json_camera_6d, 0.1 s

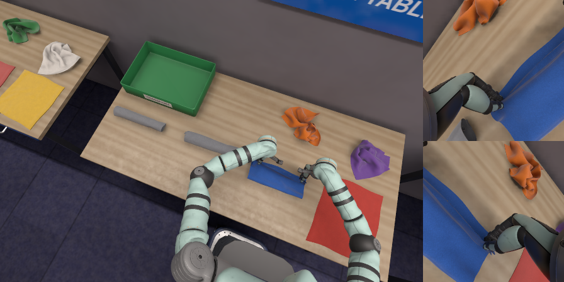R 425 177 1093, -20 73 66, 34 -58 74, 0, tips 14 30 106, 20 40 105, 6 40 106. L 231 97 1122, -20 72 66, -34 58 -74, 0, tips 13 -30 105, 20 -39 104, 5 -41 105. Base. Camera 1122, 0 -34 -94
{"right": {"position": [0.425, 0.177, 1.093], "rotation": [-0.920, -0.370, 0.127, 0.335, -0.578, 0.744], "gripper": 0.000, "thumb": [0.014, 0.030, 0.106], "index": [0.020, 0.040, 0.105], "middle": [0.006, 0.040, 0.106]}, "left": {"position": [0.231, 0.097, 1.122], "rotation": [0.920, 0.369, -0.129, -0.338, 0.585, -0.738], "gripper": 0.000, "thumb": [0.013, -0.030, 0.105], "index": [0.020, -0.039, 0.104], "middle": [0.005, -0.041, 0.105]}, "base": [0.000, 0.000, 0.000]}

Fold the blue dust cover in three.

{"right": {"position": [0.427, 0.175, 1.100], "rotation": [-0.920, -0.370, 0.128, 0.335, -0.577, 0.745], "gripper": 0.000, "thumb": [0.014, 0.052, 0.097], "index": [0.016, 0.029, 0.100], "middle": [0.004, 0.033, 0.102]}, "left": {"position": [0.232, 0.094, 1.129], "rotation": [0.920, 0.369, -0.129, -0.338, 0.584, -0.738], "gripper": 0.000, "thumb": [0.015, -0.050, 0.097], "index": [0.016, -0.029, 0.100], "middle": [0.004, -0.035, 0.102]}, "base": [0.000, 0.000, 0.000]}
